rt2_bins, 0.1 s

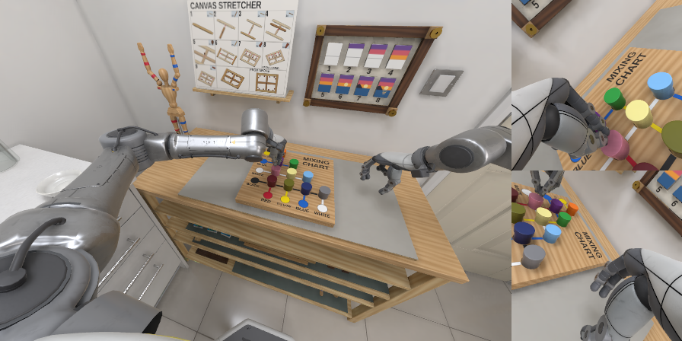R 630 -224 116, 2 1 -100, 82 57 2, 50, tips 13 18 134, 26 84 135, 7 84 135, -11 43 71. L 671 111 93, 3 -1 -100, -94 34 -3, 0, tips 18 -46 134, 25 -55 136, 7 -53 134, -11 -46 60. Base. Camera 135 25 530, 71 22 -67, 30 -95 0

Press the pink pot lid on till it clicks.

0 128 128 128 128 128 128 131 128 128 128 128 128 128 128 128 128 128 128 128 128 128 125 128 128 128 255 128 128 127 128 128 128 128 128 128 128 128 128 128 128 128
